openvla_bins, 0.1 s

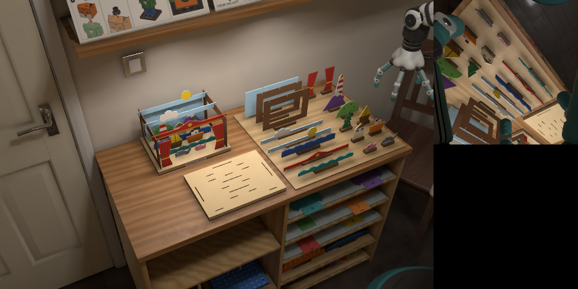R 634 -202 1548, 4 75 66, -93 27 -25, 136, tips 0 -76 147, 113 -36 129, 45 62 147, -45 62 147, -113 -36 129. Base. Camera 1213, -3 -75 -66

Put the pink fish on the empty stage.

133 137 128 129 145 143 195 128 129 128 128 128 128 126 126 128 130 126 128 128 128 128 128 128 128
